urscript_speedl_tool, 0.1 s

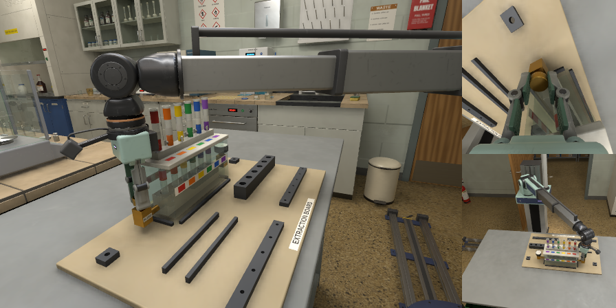R -187 233 435, 0 100 0, -60 0 80, 26. Base. Camera 1193, -1 32 95, 100 3 0

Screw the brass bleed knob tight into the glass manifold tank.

speedl(in_tool([0.000, 0.000, 0.000, 0.00, 0.00, 0.70]), a=5)
rq_move(255)
set_base([0.000, 0.000, 0.00])
